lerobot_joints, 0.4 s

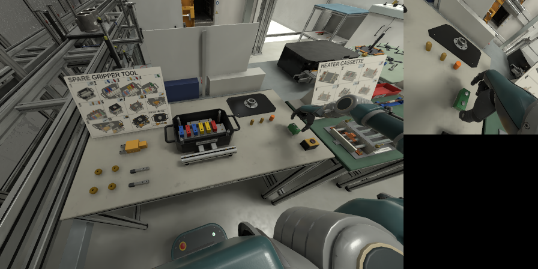R joints 107 98 -121 77 105 -41 -24, 426 -629 917, 1 1 -100, 100 -8 1, 47, tips 15 4 124, 15 89 125, 6 43 74, -10 40 66, -21 40 59. Torso joints 710. Base. Head -17 52. Camera 123 -29 1424, 59 -17 -79, -29 -96 0
{"j1.pos": 107.1, "j2.pos": 98.0, "j3.pos": -120.7, "j4.pos": 77.0, "j5.pos": 105.4, "j6.pos": -40.6, "j7.pos": -23.6, "grip.pos": 49, "thumb_x.pos": 14.8, "thumb_y.pos": 3.9, "thumb_z.pos": 124.3, "index_x.pos": 15.3, "index_y.pos": 89.2, "index_z.pos": 125.1, "middle_x.pos": 6.1, "middle_y.pos": 43.5, "middle_z.pos": 73.8, "ring_x.pos": -10.2, "ring_y.pos": 40.3, "ring_z.pos": 66.1, "little_x.pos": -21.2, "little_y.pos": 39.5, "little_z.pos": 59.3, "t1.pos": 709.9, "forward.pos": 0.0, "left.pos": 0.0, "turn_left.pos": 0.0, "pan.pos": -16.9, "tilt.pos": 52.0}

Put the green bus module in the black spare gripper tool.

{"j1.pos": 106.7, "j2.pos": 97.8, "j3.pos": -121.4, "j4.pos": 76.9, "j5.pos": 106.1, "j6.pos": -39.7, "j7.pos": -24.0, "grip.pos": 50, "thumb_x.pos": 14.8, "thumb_y.pos": 3.8, "thumb_z.pos": 124.3, "index_x.pos": 15.3, "index_y.pos": 89.4, "index_z.pos": 125.1, "middle_x.pos": 6.2, "middle_y.pos": 43.5, "middle_z.pos": 73.9, "ring_x.pos": -10.4, "ring_y.pos": 40.6, "ring_z.pos": 65.6, "little_x.pos": -20.8, "little_y.pos": 39.6, "little_z.pos": 59.4, "t1.pos": 709.9, "forward.pos": 0.0, "left.pos": -0.1, "turn_left.pos": 0.0, "pan.pos": -16.9, "tilt.pos": 52.0}
